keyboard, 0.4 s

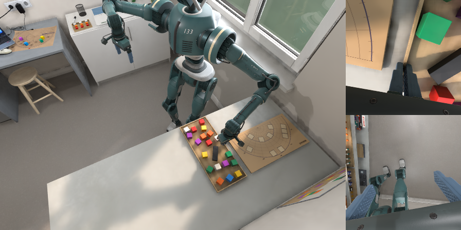R -305 694 881, 0 100 0, -72 0 70, 110. L 282 1031 467, -1 100 1, -90 0 -44, 4. Base. Camera 1050, -3 83 55, 100 3 0

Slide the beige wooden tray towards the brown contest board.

L> z16 B 1 0 0.0
